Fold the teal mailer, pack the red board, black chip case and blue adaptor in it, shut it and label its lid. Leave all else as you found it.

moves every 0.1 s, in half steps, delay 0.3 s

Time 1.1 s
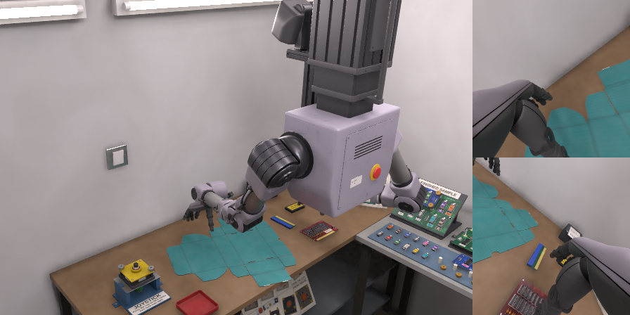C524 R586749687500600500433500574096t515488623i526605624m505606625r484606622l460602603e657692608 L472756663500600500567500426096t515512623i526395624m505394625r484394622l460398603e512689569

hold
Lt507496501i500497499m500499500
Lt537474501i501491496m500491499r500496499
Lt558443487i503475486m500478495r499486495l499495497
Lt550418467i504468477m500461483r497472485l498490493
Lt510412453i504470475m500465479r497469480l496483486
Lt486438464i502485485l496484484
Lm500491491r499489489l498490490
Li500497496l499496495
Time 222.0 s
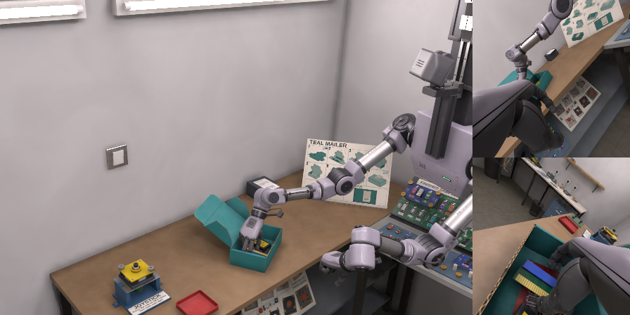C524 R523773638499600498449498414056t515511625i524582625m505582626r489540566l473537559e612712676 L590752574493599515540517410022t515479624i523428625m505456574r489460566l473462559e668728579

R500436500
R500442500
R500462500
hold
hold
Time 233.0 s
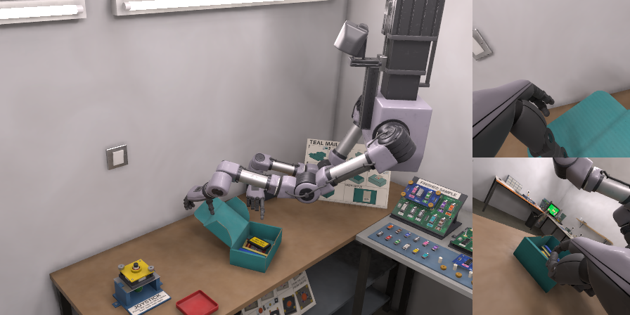C524 R531762691500594465499465406000t532578595i526610621m505540564r489538559l473536554e607722720 L469735660499595531584518450082t515512623i525405628m505425626r487424622l466424610e570695629

R498512499 L500506500
R500524500500502500500 L500514500
R503528499 L500518500502500501500
R503528499 L500518500
R504524497 L500516500
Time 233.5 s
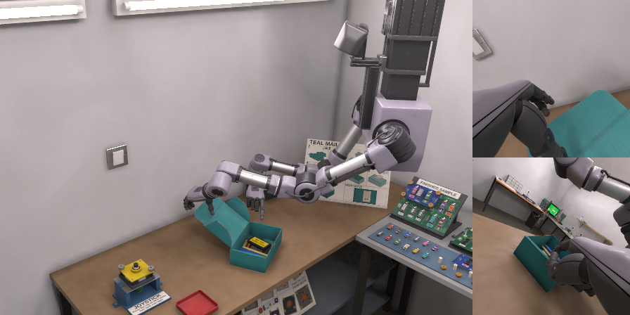C524 R531763691499594466499466406000t532578595i526610621m505540564r489538559l473536554e607722720 L469735660498595531584518450082t515512623i525405628m505425626r487424622l466424610e570695629

R505522498 L500510500
R506520497i500497502
hold
Ri499493503
Ri499492504
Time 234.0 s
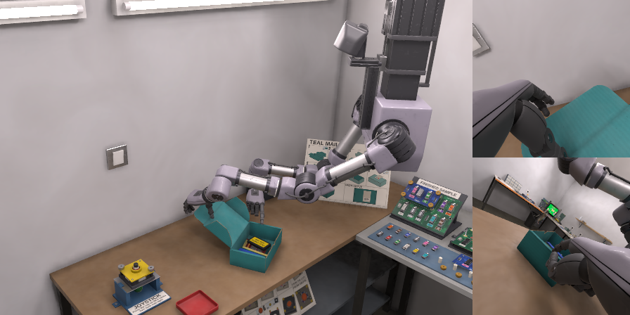C524 R531769691499593464498464407000t532578595i527617618m505540564r489538559l473536554e607722721 L469739660498595532584519450082t515512623i525405628m505425626r487424622l466424610e570696629

Ri499491504
Ri499489505 L501500498
R505514496i499488505 L507506495
R507518495i499487506 L521514491499500502500
R507520495i498485506 L529516488504500509500
Ri498484507 L526506489512500520500
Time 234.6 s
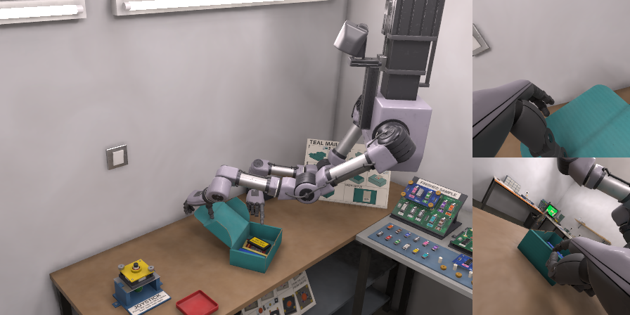C524 R531769691499593463498463407000t532578595i527618617m505540564r489538559l473536554e607722721 L469739660498595532584519450082t515512623i525405628m505425626r487424622l466424610e570696629

Ri498481507 L520498488517500527500
Ri498480507 L517498489518500530500
Ri498479507 L517504489518500530500
Ri498479507 L520510488520502531500m500500499
Ri498478507 L525518486518500530500
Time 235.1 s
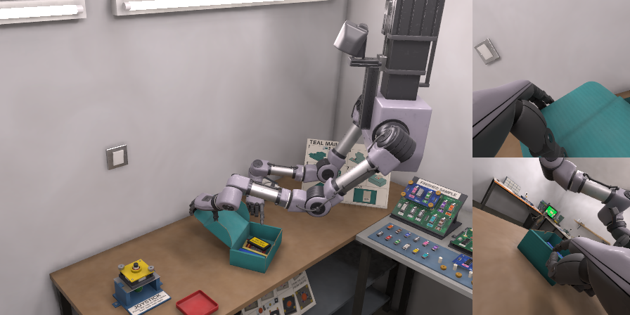C524 R531770691499592461498461408000t532578595i527618618m505540564r489538559l473536554e607722722 L474741658483590541580537452082t515512623i525405628m505425626r487424622l466424610e580708626

Ri498478508 L533526484517500527500m500503498
Ri498477508 L539530482514500521500m500506498l500502499
Ri497476508 L542530481510500512500m500509497
Ri497474508 L542530484504500502500i500497499m500512497r500501499l501505500
Ri497473508 L540528485497500494500i501494499m500511498l501506500
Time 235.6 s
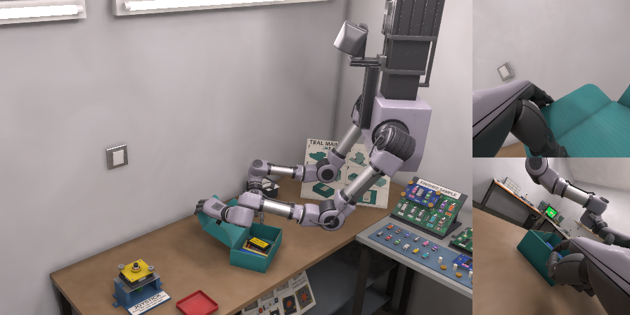C524 R531770691499592461499461408000t532578595i527617618m505540564r489538559l473536554e607722722 L479742656461575553566563460083t515511624i525405628m505421625r487424622l465422609e592718619

Ri497472508 L541518486496500491500l501505501
Ri497471508 L541502486l500500501
Ri497470508 L545484483m500509499l499497500
Ri497469508 L548466482500500500500m500507500l499496500
Ri497469508 L551456480499500497500m500505500
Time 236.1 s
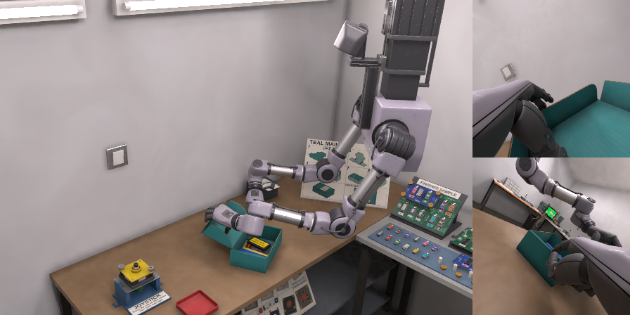C524 R531769690499592461499461408000t532578595i527616619m505540564r489538559l473536554e607722722 L487746652461575554566564460084t515512623i525401626m505425625r487425621l467428609e602723615

Ri497468507 L557458478496500491500m500503499
Ri497467507 L561464478493500487500m500501499
Ri497466507 L565472476493500487500m500500498
Ri497467507 L569482476494500486500m500500498r500500501
L572494475492500485500m500501498
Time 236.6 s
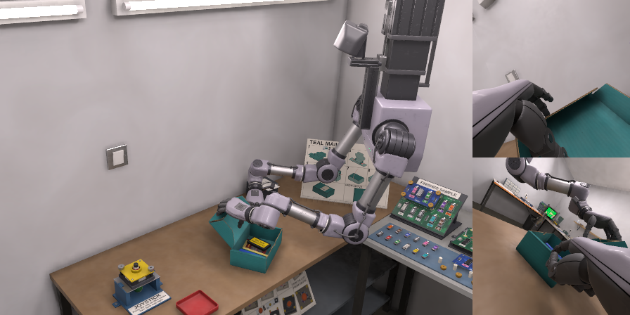C524 R531769690499592460499460408000t532578595i527614620m505540564r489538559l473536554e607722722 L501735647463577552568561459085t515512623i525399626m505426626r487425621l466424610e613728613

L570504474492500485500m500503498
Ri497467506 L573512473492502485500m500504499r500505500
L572522475492502485500m500502501r501510498
Ri497466506 L569530476494500486500m500499502r501513498
Ri497466506 L569534476496500486500r501513497
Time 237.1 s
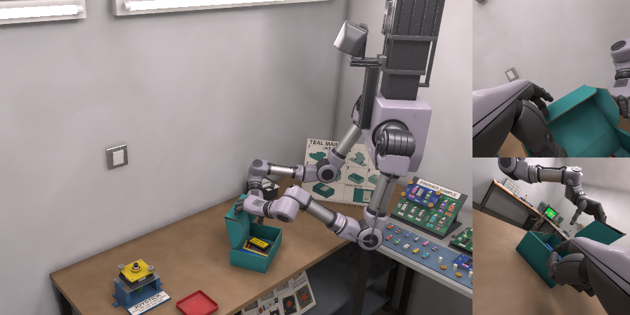C524 R531769690499592460499460408000t532578595i527613620m505540564r489538559l473536554e607722722 L519731640471584547574551456085t515512623i525399626m505425623r486420622l466424610e625730608

L567534477497500489500r501506499
L563538475496500491500r500497501
L560546477496500491500r499492502
L531520489496500491500m500499501r499492502
L485466508496500491500r499493501
